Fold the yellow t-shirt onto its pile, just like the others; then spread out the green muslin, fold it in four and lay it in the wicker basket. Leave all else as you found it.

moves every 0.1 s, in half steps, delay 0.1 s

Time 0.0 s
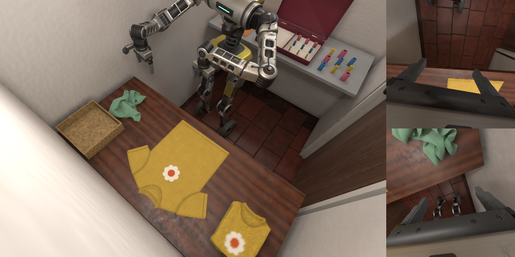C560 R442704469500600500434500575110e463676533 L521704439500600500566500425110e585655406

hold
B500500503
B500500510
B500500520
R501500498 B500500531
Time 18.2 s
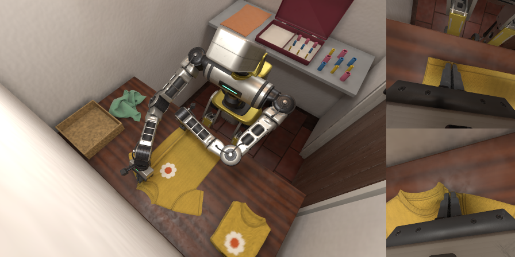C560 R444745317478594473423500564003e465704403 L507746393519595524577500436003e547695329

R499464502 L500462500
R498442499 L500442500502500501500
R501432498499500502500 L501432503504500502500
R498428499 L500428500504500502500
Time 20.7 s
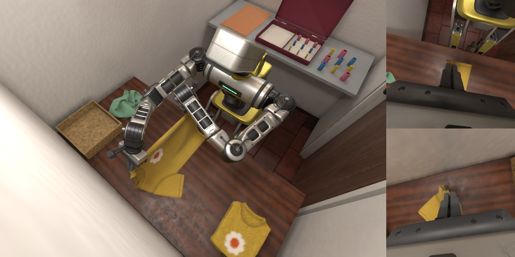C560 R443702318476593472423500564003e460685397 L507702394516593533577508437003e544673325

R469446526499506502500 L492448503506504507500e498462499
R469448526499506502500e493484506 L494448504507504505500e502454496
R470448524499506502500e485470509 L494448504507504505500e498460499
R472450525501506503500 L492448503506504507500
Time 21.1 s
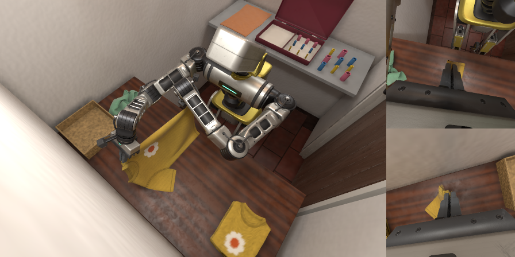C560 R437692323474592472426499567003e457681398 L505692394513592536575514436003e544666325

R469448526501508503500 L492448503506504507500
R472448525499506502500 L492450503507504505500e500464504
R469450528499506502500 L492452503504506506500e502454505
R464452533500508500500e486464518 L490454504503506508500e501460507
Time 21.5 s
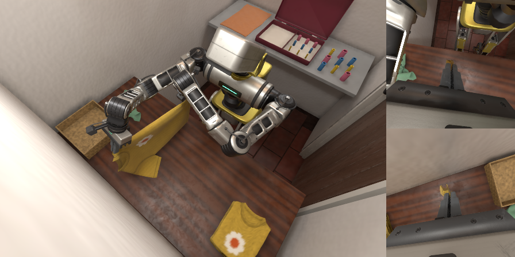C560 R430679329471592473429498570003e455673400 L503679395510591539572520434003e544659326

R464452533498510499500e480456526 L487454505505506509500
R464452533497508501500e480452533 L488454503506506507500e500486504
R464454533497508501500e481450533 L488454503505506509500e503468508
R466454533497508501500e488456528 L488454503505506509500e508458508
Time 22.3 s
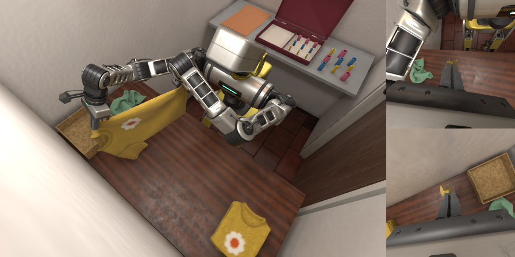C560 R416660342468591474438500578003e449656410 L498661396504590544564532430003e544644330

L500500500
hold
hold
hold
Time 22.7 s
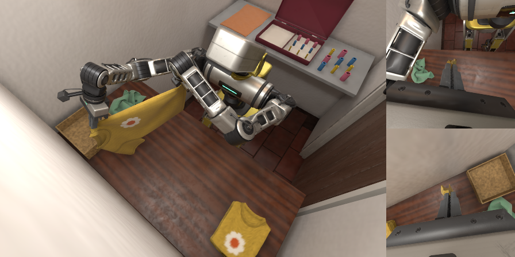C560 R415659343468591474438500579003e449655410 L498660397503590544563533429003e544644330

hold
hold
hold
hold
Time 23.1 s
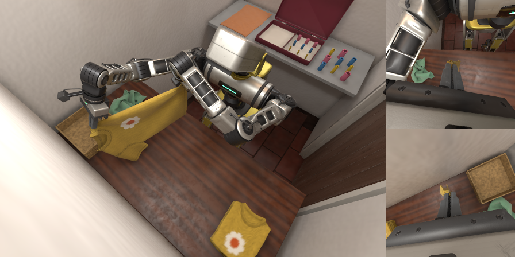C560 R415659343468591474438500579003e449655410 L498660397503590544563533429003e544644330

hold
hold
hold
hold
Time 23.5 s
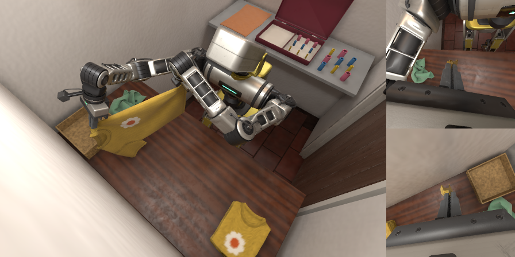C560 R415659343468591474438500579003e449655410 L498660397504590544563533429003e544644330

hold
hold
hold
hold
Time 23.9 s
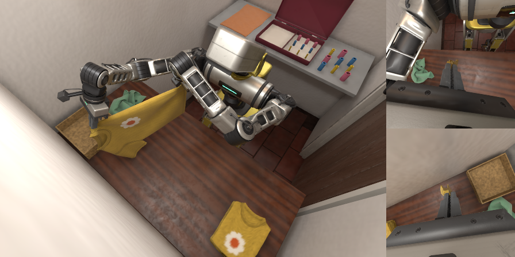C560 R415659343468591474438500579003e449655410 L498660397504590544563533429003e544644330

hold
hold
hold
hold
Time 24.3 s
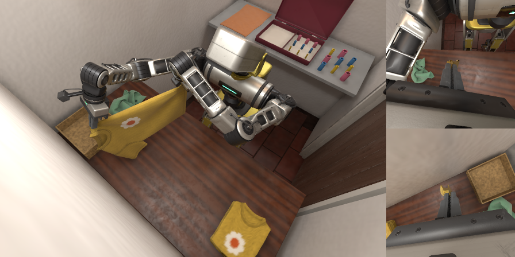C560 R415659343468591474438500579003e449655410 L498660397504590544563533429003e544644330

hold
hold
hold
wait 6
R519518482501496503500 L503518503499496497500
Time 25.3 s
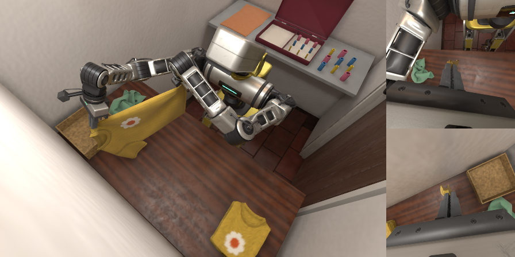C560 R415659343468591474438500579003e449655410 L498660397504590544563533429003e544644330

R537536464501492503500 L506536507498492495500
R543544455504490502500 L507544505499490493500
R542544457502488501500 L507544505499490493500
R543548460502488501500 L505546504499490493500
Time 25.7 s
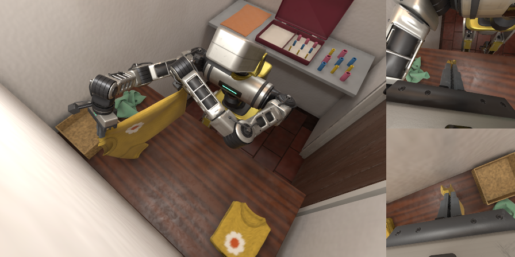C560 R423666336468591474433498575003e450659407 L499667398505590544568529433003e544647329

R542550463501490503500 L504550502499492493500
R541552465501490503500 L504552500499492493500
R540552467501490503500 L506550502496490494500
R540552467501490503500 L506550502496490494500
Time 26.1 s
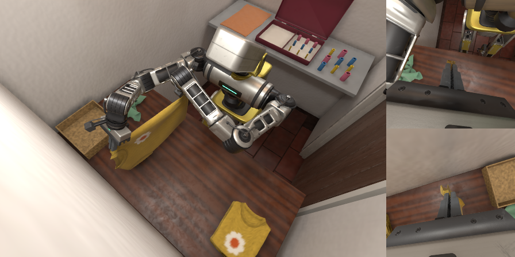C560 R432678328469591472428497569003e452666404 L500678398507590543574524437003e544652327

R540552467501490503500 L507550499498492495500
R541552465499494502500 L519550486499494497500
R540550467498498504500 L533550473
R542548468e514522488 L540550467
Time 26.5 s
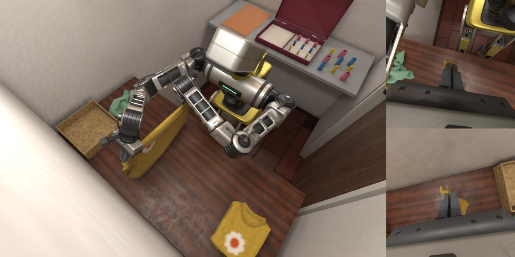C560 R440689321469590470424495565003e455673401 L503689397507591541578521441003e546657324

R539548469499500502500 L540550467499500502500
R539550469497500501500 L539550469
R538550466497500503500 L539550469
R540550467 L540548467499500502500
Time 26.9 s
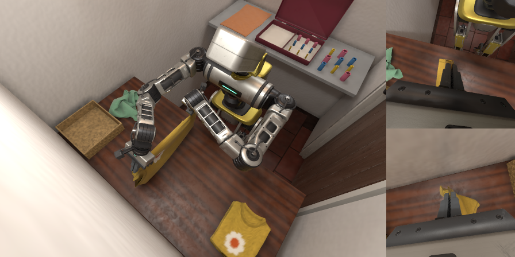C560 R449700314467589469424495565003e458678397 L512700390506591541577522441003e554664315

R539550469499500502500 L540550467
R539550469497500503500 L539550469499500502500
R539550469 L539550469
R540550467 L540548467497498501500e554520475
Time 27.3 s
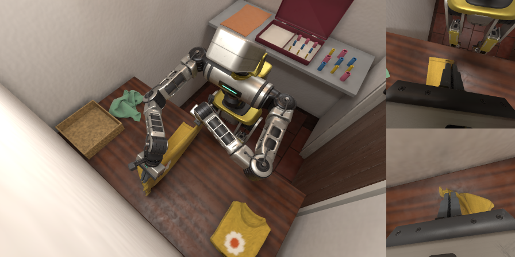C560 R458711307466588468424494565003e463683392 L521711383504591540577523440003e565671308

R540550467499500502500 L540550467e555518478
R539550469498500504500 L540550467499500502500
R539548469497498503500 L539550469
R539548469497498503500 L540548467499500502500
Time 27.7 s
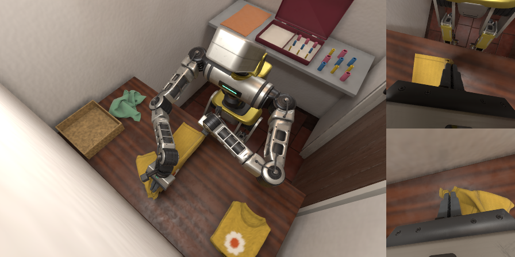C560 R466721300464587467424494565003e471687388 L529722375503592540577523441003e577676304

R539550469 L538548466
R540550467499500502500 L538550466499498502500
R540550467497500503500 L539550469
R540548467497500503500 L539550469499500502500
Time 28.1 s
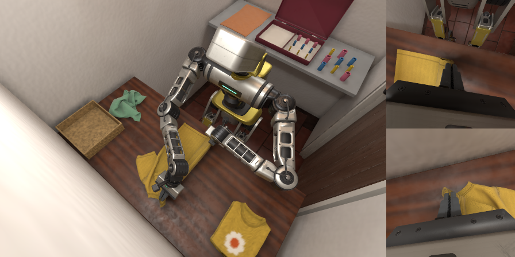C560 R475732293463586466424493565003e480691383 L538733368502592539577524441003e591681301

R537548470 L539548471497500501500
R529536478499500502500 L530536476
R520522484 L520524484
R514516488 L514518488500500500500
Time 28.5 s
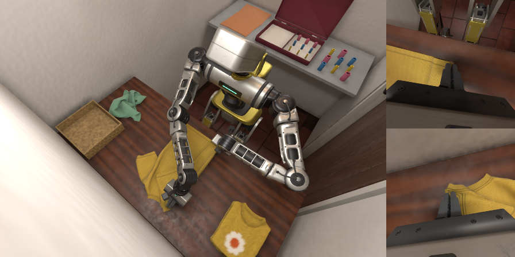C560 R482741287462586465425493565003e491692378 L545741363501592538577524441003e603685301

R511514489 L514516488
R508510492 L508510492
L503504497
hold
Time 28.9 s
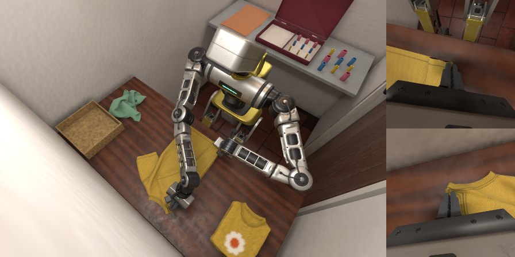C560 R484744285462585465424493565003e496691376 L547744361501592539577524441003e607685302

hold
R503500499500500500510 L501500498500500500510
R505500498500500500513 L503500497500500500513
R506498496 L506498496
R507498494500500500508 L507498494500500500508
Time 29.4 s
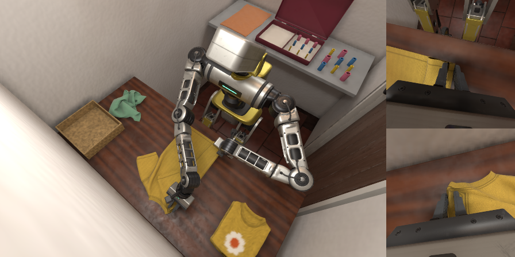C560 R485744285462585465424493565016e497691376 L548744361501592538577524441016e608685302

R507498494 L505498493
R504496495500500500503 L505496493500500500503
R506484496499500497500 L507484494498500499500
R508474497497500497503 L509474495497500497503
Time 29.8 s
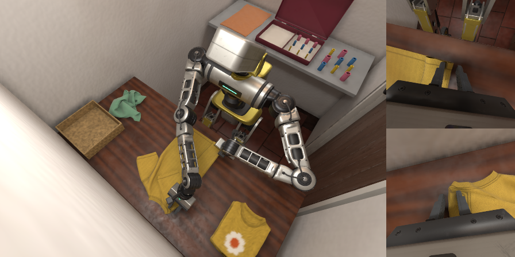C560 R486743284462585465424493565027e499689375 L549744359501592539577524441027e610685302

R506468496497498497500 L509468495497500497500
R504466500497498497500 L504466495497500497500
R491462522503500493500e448496515 L487462501493500497500e470476494
R477460549508500491505 L466460509491502496504e437476490
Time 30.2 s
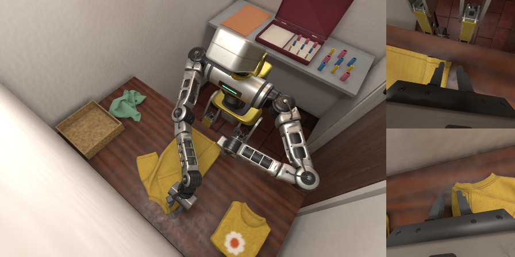C560 R487737283464586463424496565030e496688375 L551737358503593536577521440030e611681301

R467458562511500489500 L457460514489502495500e423476493
R469458563512500488500 L457460514488500497500
R470456561512500488500 L458458512490500498500
R470456561512500488505 L458458512490500498504
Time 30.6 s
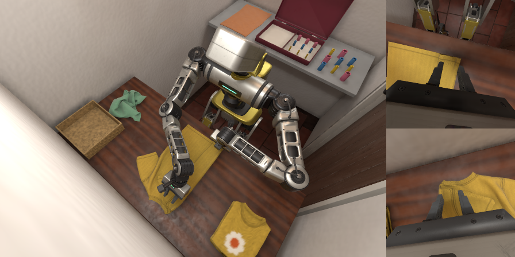C560 R482727295471590468423498564035e481689381 L542728361505596529577514438034e596676300

R467458562511500489500 L458458512488502497500
R469460557509500489500 L460460511490502498500
R482474536508500492500 L475476509494500499500
R495492513 L492492503
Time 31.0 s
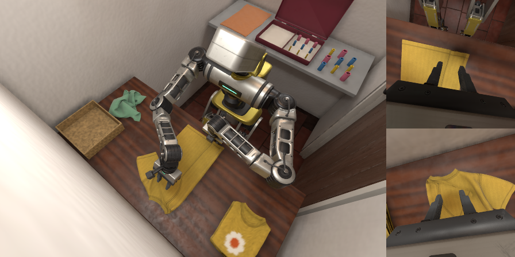C560 R475718308479594475423500564040e470688388 L533719363507597521577508437038e581669302

hold
R500500500500500500500
hold
hold
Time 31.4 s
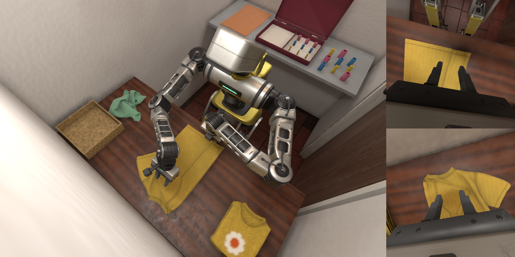C560 R474717309480595476423500564040e469688389 L532718363507598520577507437038e580669302

R478514526503500499500 L481514520502500496500
R455528550503500497500 L462526543502500494500
R441534562504500495500 L452530551501502494500
R445532562504500495500 L453530549501500494500
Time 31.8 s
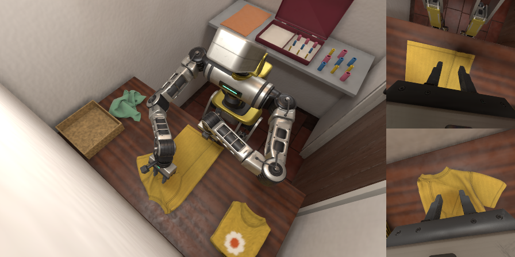C560 R470720315481596478423500564040e465691394 L529721368510597521577506437038e573670304

R448530560504500495500 L455530548502500494500
R445532562505500498500 L455530550502500494500
R445532562505500498500 L455530550502500494500
R447532562504500495500 L455530550502500494500
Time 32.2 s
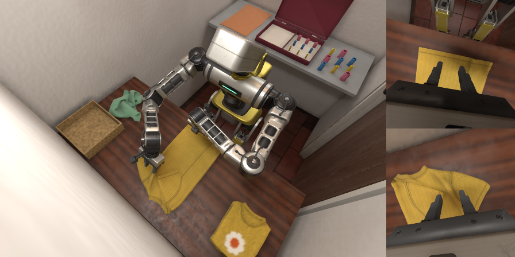C560 R458727328484597480423500564040e457696407 L518728379515596522577503437038e558675313

R445530562504500495500e471506562 L455530550502502494500
R447532558505500498500 L456530547502502496500
R462536543 L467532536501500498500
R476540527501500498500 L481536524
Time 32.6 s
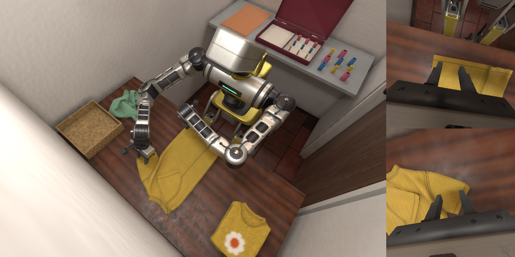C560 R446733341486598483423500564040e452699420 L509734389519595523577500436038e547679324

R481540518 L487538516
R481540518 L487538514
R489532511 L492530509
R496520505 L498520504
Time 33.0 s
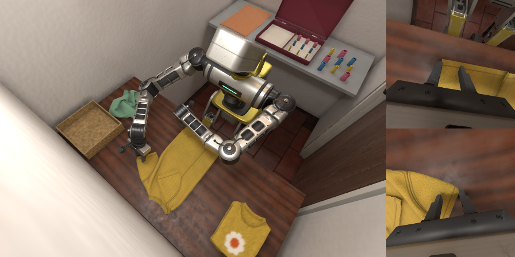C560 R442741346487598484423500564040e451702426 L505741393520595523577500436038e543683329

R500514500 L500514500
R500512500 L500512500
R501508498 L500508500502500501497
L500504500500500500508
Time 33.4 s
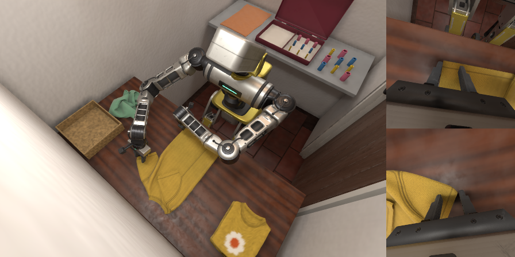C560 R441746347487598484423500564040e452703427 L505746394519595523577500436038e543685330

R500504500
hold
hold
L500504500502500501500
hold
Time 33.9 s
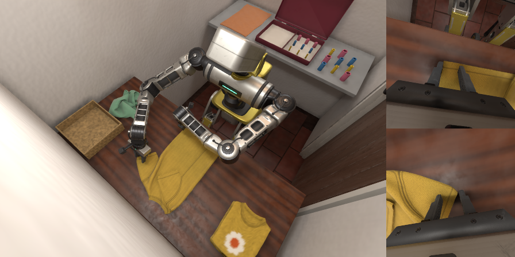C560 R441746346487598483423501564040e452703427 L505746394520595523577500436036e543685330

hold
R500504500502500501495 L501506498500500500494
R500504500502500501490 L503506497500500500490
L504504495
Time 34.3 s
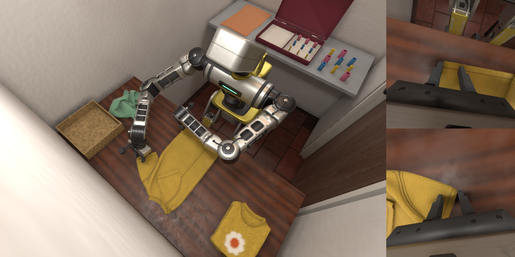C560 R441746346487598483423500564035e452703427 L505746394519595523577500436036e543685330

R499504502500502500493 L503504497502500501495
L504506495
R499504502502500501496 L504506495500500500496
L506506496
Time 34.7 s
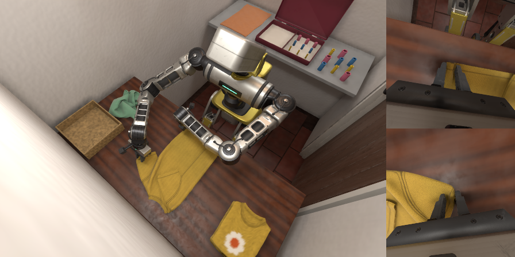C560 R441746346487598483423500564019e452703427 L506746394519595524577500436017e544685329

R499504502502500501494 L506506496500500500495
hold
R499504502501500498496 L504506495500500500497
L507506494
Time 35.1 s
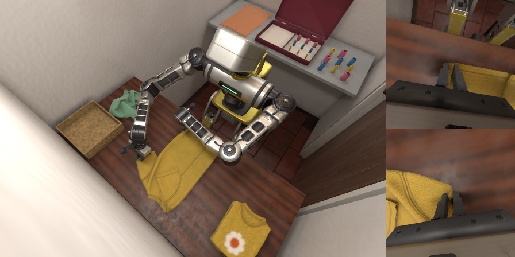C560 R441746346486598484423500564009e452703427 L506746393519595524577501436009e545685328

R497504501500500500497 L507506494498500499497
hold
R499504502502500501503 L504506495501500498503
R499504502502500501495 L504504495501500498495
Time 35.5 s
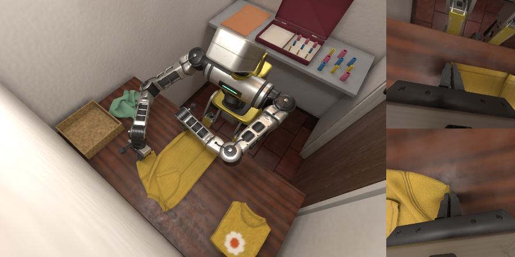C560 R441746346487598483423501564004e452703427 L507746393519595523577501436004e545685327

hold
hold
hold
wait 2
R507476494 L503494497501498503500
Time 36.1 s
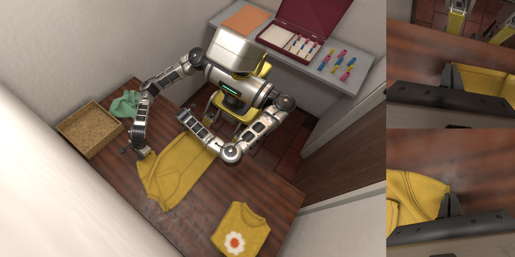C560 R441746346487598484423500564003e452703427 L507746392519595524577501436003e546685327

R514450487500500504500 L507484494502498505500
R522436479499500506500 L507478494506498507500
R526440479500502504500 L507480494506498507500
R530446476498500504500 L508486492507498505500
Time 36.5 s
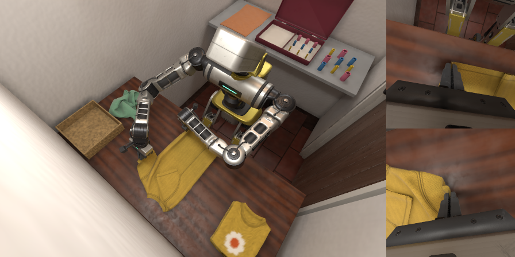C560 R444737344484597484423498564003e451700423 L508743392516595526577504437003e548684324

R533450473498500506500 L508488492507500505500
R537454470499500506500 L509488493506500507500
R541460465500500504500 L512490492504498506500
R542468463500500504500 L513492490504498506500
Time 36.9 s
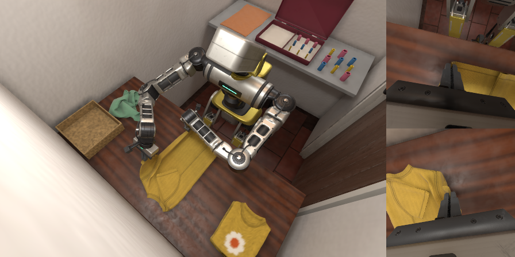C560 R452725337480596483423496564003e453697415 L510740390510595531577512438003e552684320

R544474462498500506500 L511494489506498507500
R546482463498500506500 L511494489506498507500
R547488461e523486457 L513496490507498505500
R547498461500500504500 L513498490507500505500
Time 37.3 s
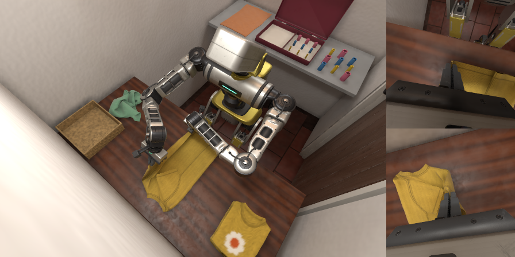C560 R462720329477596482424494564003e457694405 L513738388505594534578518439003e557684315

R547504461499500506500 L513500490506500507500
R547512461498500506500 L513502490506498507500
R544518462498500504500 L513504490506498507500
R542526463498500504500 L511506489506498507500e529500484
